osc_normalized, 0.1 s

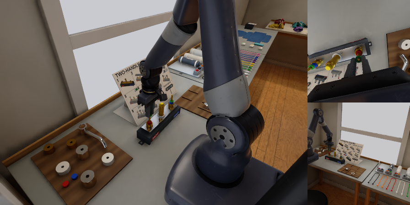R 397 -77 151, 0 0 -100, 0 100 0, 19. Base. Camera 56 388 655, 45 -65 -61, -81 -59 3

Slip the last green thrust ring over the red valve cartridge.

[0.000, 0.000, -0.018, 0.000, 0.000, 0.000, 0.82, 0.000, 0.000, 0.000]
